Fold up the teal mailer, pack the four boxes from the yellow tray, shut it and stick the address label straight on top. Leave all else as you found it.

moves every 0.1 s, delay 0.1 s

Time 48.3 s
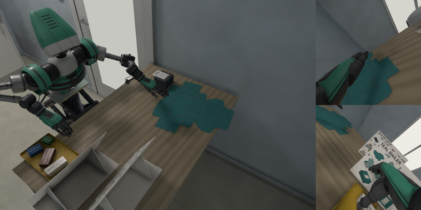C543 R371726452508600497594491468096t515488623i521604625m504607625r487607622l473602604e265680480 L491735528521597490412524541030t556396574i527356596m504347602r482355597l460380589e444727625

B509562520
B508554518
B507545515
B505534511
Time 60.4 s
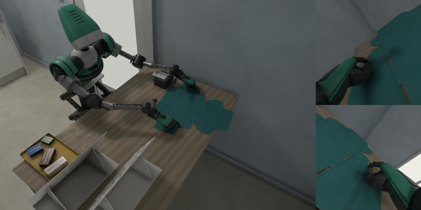C543 R510778486525596492592474471000t533578594i530609621m505541564r490538559l478537554e393735509 L557775578522597494407523528000t533422594i528391622m505460564r490462559l478463555e455745638

R486501475501500502500i498496502 L487503475500503501500
R485502473i498497502 L486503473500503501500i502503501
R485502473i498497502 L486503474501503501500
R484502473 L486503472501503502500i502503501
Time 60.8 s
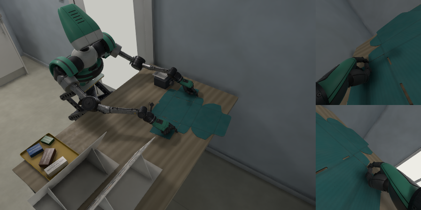C543 R504778476524597493592474471000t533578594i530610622m505541564r490538559l478537554e388735504 L551775568522597493408523531000t533422594i528391621m505460564r490462559l478463555e454746634

R483502472500500502500i498496501 L486502472
R479502477i498497501e482501483 L485503475501503502500i502503501e499499491
R474502485 L485503479501503501500
R470502490i498497501 L485502483501503501500
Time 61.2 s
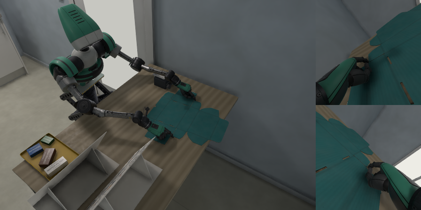C543 R497778469524597493592475471000t533578594i529610621m505541564r490538559l478537554e380737497 L547776560521597492409523534000t533422594i529390621m505460564r490462559l478463555e453746631

R469501492501499502500 L485502484
R470501493 L486502484500503502500
R471502494 L486503484500503502500
R472502494 L486503485501503501500
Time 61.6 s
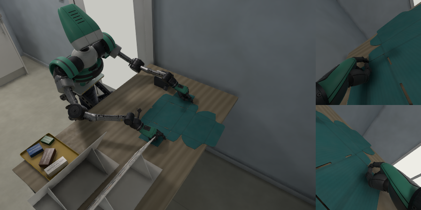C543 R483778466523597493593476471000t533578594i527610621m505541564r490538559l478537554e368740491 L541775553520598491410522536000t533422594i529390621m505460564r490462559l478463555e452747629

R474502495i500496502 L486503486501503501500
R476501495 L487502486i501505502
R478501496i501495502 L489502487501502502500
R485502497500499502500i501496501 L492502491
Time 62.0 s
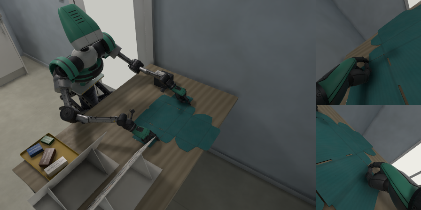C543 R474778464523597493593476471000t533578594i528610622m505541564r490538559l478537554e357741487 L536775548520598491410522539000t533422594i529390621m505460564r490462559l478463555e451748627

hold
R499502500i500496501 L498503498
hold
R499502500 L498503499i501505501
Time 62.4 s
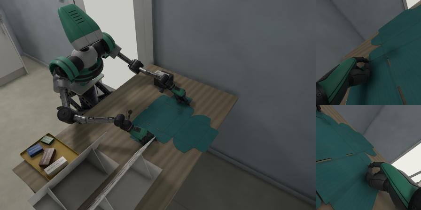C543 R473778464522597493593477472000t533578594i528610621m505541564r490538559l478537554e356740486 L536775548520598491410522539000t533422594i529390621m505460564r490462559l478463555e451748627

R495502499i501495502 L492503500501502501500
R489502498501499501500 L485503502501504501500i500506502
R482502498501498501500 L478503503501505501500
R477502498500498501500 L475503503501506501500
